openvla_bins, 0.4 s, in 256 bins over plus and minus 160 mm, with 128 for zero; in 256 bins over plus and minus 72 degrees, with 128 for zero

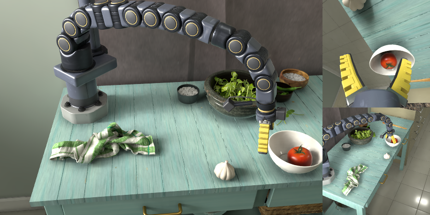R 278 81 828, 17 85 50, 41 -52 75, 75. Camera 669, 0 -81 -58

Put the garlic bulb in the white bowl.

65 145 122 136 121 141 227
